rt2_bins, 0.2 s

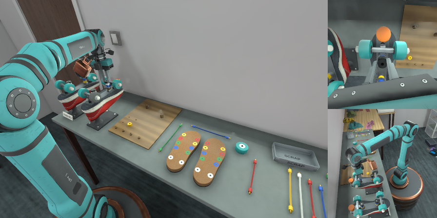R 567 171 1026, 0 0 -100, 10 -99 0, 24. Camera -88 -463 1413, 74 33 -59, 37 -93 -5

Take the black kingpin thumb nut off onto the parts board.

0 128 128 133 128 128 128 255
